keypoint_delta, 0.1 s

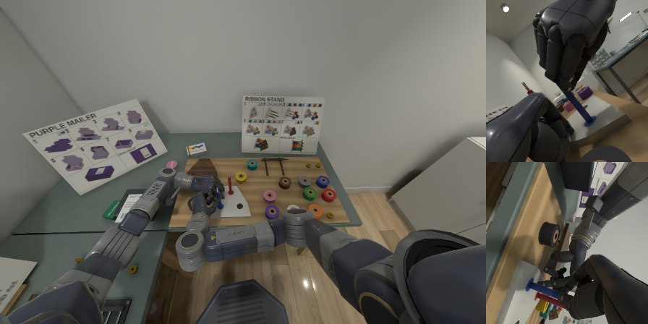R -101 551 316, 56 50 66, -77 0 64, 0, tips 17 43 123, 17 52 124, 6 43 70, -10 41 62, -21 40 56. L -91 616 367, 65 76 -7, -75 65 9, 0, tips 21 -44 80, 17 -49 125, 6 -44 75, -10 -40 66, -23 -38 59. Base. Camera 644, 0 73 68, 100 0 0

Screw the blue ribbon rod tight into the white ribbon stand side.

R503501506500499500501499500t498501500i500501500m500500504r500499504l500500503 L502510499497502500497502500t500500500i503514494m500500500r500500500l500500500 B500500500
